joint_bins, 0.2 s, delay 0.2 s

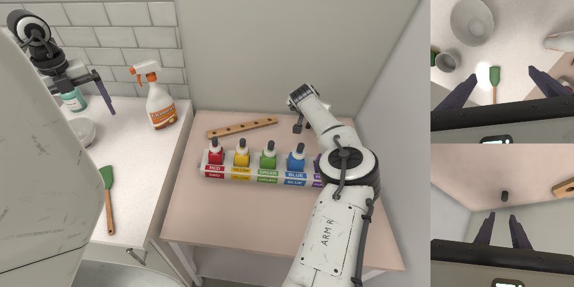R joints 93 28 -118 40 -106 45 59, 779 -443 947, 60 -36 -71, 52 86 0, 35. L joints 110 38 -93 73 -78 104 -104, 537 262 1098, 0 0 -100, 64 -77 0, 128. Torso joints 369. Base. Camera 98 -192 1538, 64 12 -76, 12 -99 -6

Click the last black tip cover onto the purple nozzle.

126 127 127 127 126 126 131 70 128 128 128 128 128 128 128 255 128 128 128 128
